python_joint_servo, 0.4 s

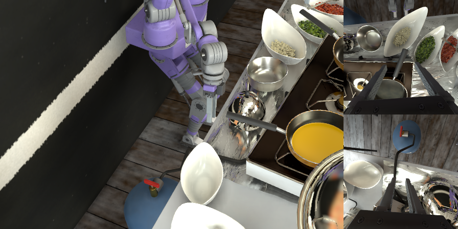R joints 43 25 112 -6 71 -44, 372 -610 896, 4 -29 -96, -6 95 -29, 26. L joints -22 37 63 -3 82 22, 545 -46 1083, 0 0 -100, 0 100 0, 80. Torso joints 276. Camera 847 -1561 2022, -39 58 -72, 88 46 -11
right.servo_j([0.746, 0.429, 1.952, -0.100, 1.238, -0.773])
right.gripper.move(0.026)
left.servo_j([-0.388, 0.645, 1.106, -0.056, 1.436, 0.392])
left.gripper.move(0.080)
torso.move(0.276)

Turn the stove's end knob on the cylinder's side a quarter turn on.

right.servo_j([0.555, 0.501, 1.797, -0.239, 1.230, -0.467])
right.gripper.move(0.023)
left.servo_j([-0.387, 0.646, 1.105, -0.055, 1.436, 0.392])
